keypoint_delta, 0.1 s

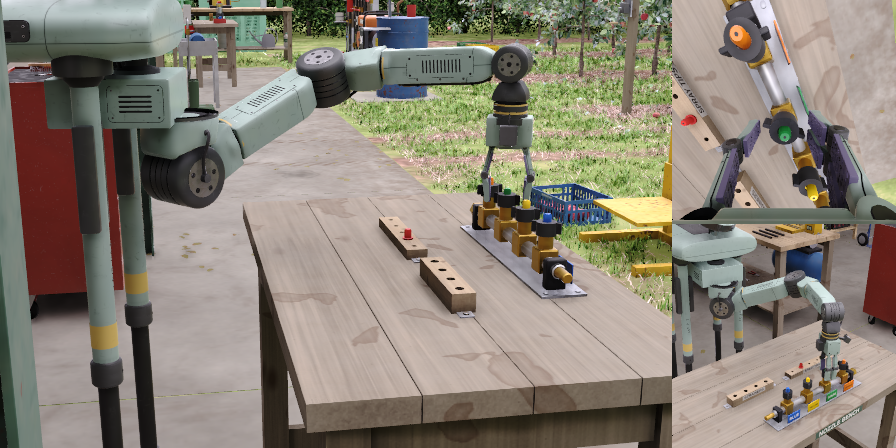R 323 404 1751, 0 100 0, 97 0 -23, 60. Base. Camera 518, 0 26 97, 100 1 0

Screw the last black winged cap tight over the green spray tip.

R500500500500501463500501537 B500500500
